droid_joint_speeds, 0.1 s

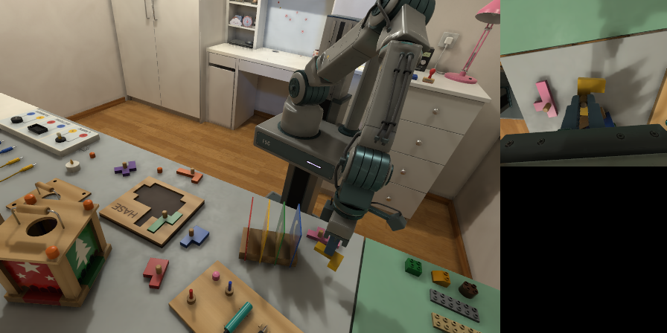R joints -60 42 -29 102 28 44 98, 466 323 79, 0 -1 -100, 99 15 0, 11. Torso joints 482. Base. Camera 920 378 560, -68 -46 -58, -61 78 10

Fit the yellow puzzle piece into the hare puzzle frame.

[-0.13, -0.41, -0.33, -0.10, -0.21, 0.53, -0.35, 1.00, -0.011, 0.000, 0.000, 0.00]
